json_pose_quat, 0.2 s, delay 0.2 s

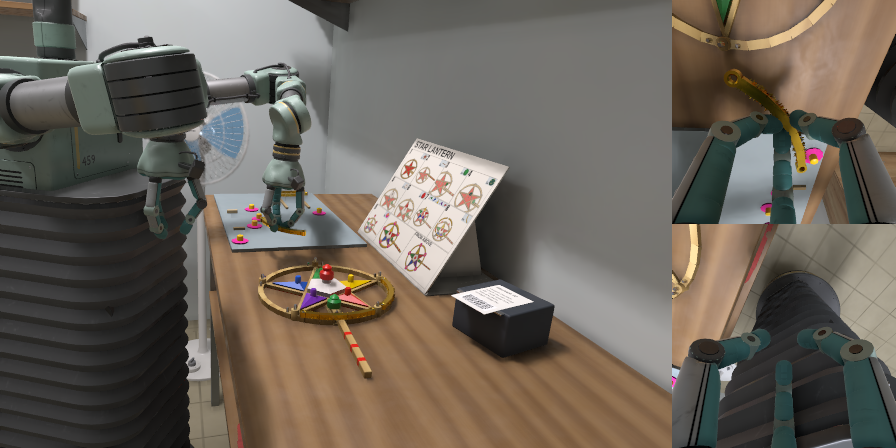R 267 -61 149, 0 0 -100, -89 -46 0, 31, tips 0 -24 147, 20 12 146, -21 12 146. L 378 221 86, -6 -5 -100, -44 -90 7, 5, tips 0 14 146, 7 -6 143, -6 -6 143. Base. Camera 698 -838 418, -17 94 -28, 98 19 6
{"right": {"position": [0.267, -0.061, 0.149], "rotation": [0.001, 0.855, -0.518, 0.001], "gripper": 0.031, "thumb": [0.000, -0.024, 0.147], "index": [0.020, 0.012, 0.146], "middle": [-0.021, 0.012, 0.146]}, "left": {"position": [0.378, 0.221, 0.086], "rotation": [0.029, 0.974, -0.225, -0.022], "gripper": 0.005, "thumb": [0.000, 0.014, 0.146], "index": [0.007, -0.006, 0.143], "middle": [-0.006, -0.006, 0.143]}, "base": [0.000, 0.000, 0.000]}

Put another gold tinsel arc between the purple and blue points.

{"right": {"rotation": [0.000, 0.855, -0.518, 0.000], "middle": [-0.020, 0.012, 0.146]}, "left": {"position": [0.405, 0.103, 0.087], "rotation": [0.043, 0.944, -0.328, -0.023], "gripper": 0.000, "thumb": [0.000, 0.004, 0.142], "index": [0.001, 0.000, 0.139], "middle": [-0.001, 0.000, 0.139]}}
